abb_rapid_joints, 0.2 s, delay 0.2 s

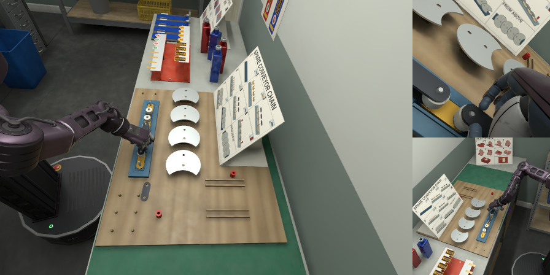R joints 83 55 -119 114 27 -60 104, 484 -223 871, 2 4 -100, 96 -29 1, 11, tips 14 22 91, 16 54 92, 5 37 53, -8 35 48, -18 35 43. Torso joints 709. Base. Camera 500 -714 1527, 27 56 -78, 95 -31 11
MoveAbsJ [83.3,55.3,-118.9,113.9,27.3,-60.4,104.5], vmax, fine, tool0;
g_MoveTo 11.0;
Set_thumb [14.5,22.0,91.3];
Set_index [15.7,53.6,92.1];
Set_middle [5.3,37.5,53.1];
Set_ring [-8.1,35.3,47.6];
Set_little [-18.0,35.0,43.3];
Set_torso [709.5];
Set_base [0.0,0.0,0.0];

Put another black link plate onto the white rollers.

MoveAbsJ [83.0,55.1,-118.8,113.6,27.1,-60.3,104.6], vmax, fine, tool0;
g_MoveTo 0.0;
Set_thumb [14.4,28.6,87.9];
Set_index [15.8,45.4,88.6];
Set_middle [5.3,37.5,53.0];
Set_ring [-8.1,35.4,47.3];
Set_little [-17.7,35.0,43.3];
Set_base [0.1,-0.1,0.0];
